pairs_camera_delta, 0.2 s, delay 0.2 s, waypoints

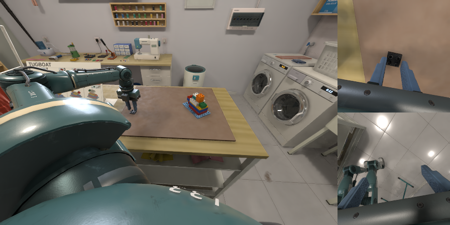R 485 295 14, 0 75 66, 71 47 -53, 110. L -215 -25 665, 0 76 65, 97 16 -18, 30. Base. Head 45 41. Camera 460, 0 -75 -66

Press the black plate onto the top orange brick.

R: position x=+0 y=+0 z=+0 | L: position x=+0 y=+10 z=+8 rotation rx=+0.1 ry=-0.4 rz=-0.4 | base forward=+0 left=+0 turn_left=+0.0 | head pan=-0.2 tilt=+0.0
